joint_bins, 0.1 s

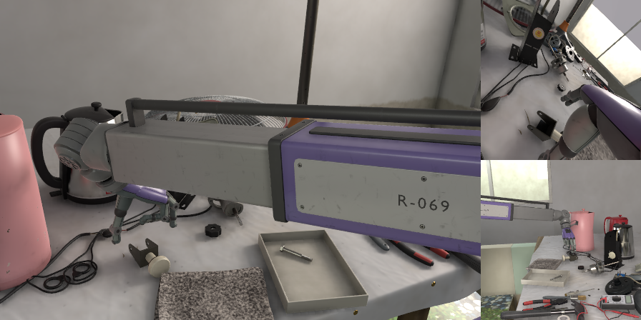R joints -30 80 246 -35 -93 111, 705 254 77, 0 0 -100, 19 -98 0, 93, tips 15 -10 122, 24 103 119, 6 104 123, -9 32 83, -19 33 73. Torso joints 603. Camera -46 466 560, 81 -44 -40, -46 -89 5

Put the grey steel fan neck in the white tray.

128 126 130 128 130 129 248 128 129 128 128 127 128 128 126 128 128 128 128 128 128 128 128
